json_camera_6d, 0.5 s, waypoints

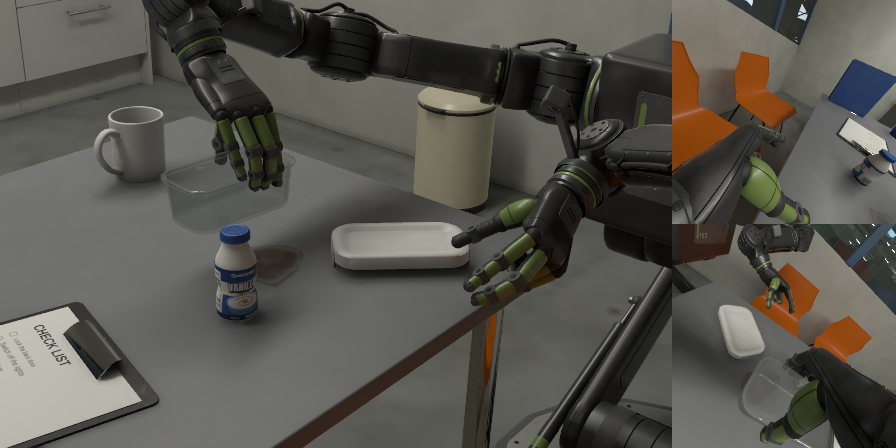R -110 -72 1164, 0 91 42, 69 31 -65, 84, tips 15 -4 125, 21 97 126, 4 94 125, -13 97 122, -28 93 108. L 148 44 1047, -86 47 19, -4 -44 90, 96, tips 15 10 123, 23 -103 125, 6 -105 125, -10 -40 66, -21 -39 59. Camera 562, 2 -90 -44
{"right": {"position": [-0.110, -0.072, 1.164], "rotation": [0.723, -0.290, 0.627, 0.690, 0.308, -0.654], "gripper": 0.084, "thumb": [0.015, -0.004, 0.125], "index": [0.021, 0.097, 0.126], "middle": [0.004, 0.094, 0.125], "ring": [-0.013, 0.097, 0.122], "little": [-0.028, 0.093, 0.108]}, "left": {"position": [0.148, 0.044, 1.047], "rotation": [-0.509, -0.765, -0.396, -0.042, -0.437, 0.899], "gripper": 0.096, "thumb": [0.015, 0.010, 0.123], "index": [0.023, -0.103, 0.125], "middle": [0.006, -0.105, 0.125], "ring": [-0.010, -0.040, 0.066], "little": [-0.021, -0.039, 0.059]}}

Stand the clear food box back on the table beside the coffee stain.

{"right": {"position": [-0.151, -0.020, 1.186], "rotation": [0.670, -0.312, 0.673, 0.742, 0.299, -0.600], "gripper": 0.069, "thumb": [0.014, 0.022, 0.126], "index": [0.021, 0.085, 0.128], "middle": [0.004, 0.085, 0.124], "ring": [-0.013, 0.092, 0.122], "little": [-0.028, 0.093, 0.108]}, "left": {"position": [0.148, 0.044, 1.047], "rotation": [-0.509, -0.764, -0.395, -0.042, -0.437, 0.899], "gripper": 0.096, "thumb": [0.016, 0.011, 0.123], "index": [0.023, -0.105, 0.125], "middle": [0.006, -0.105, 0.125], "ring": [-0.010, -0.040, 0.066], "little": [-0.021, -0.039, 0.059]}}
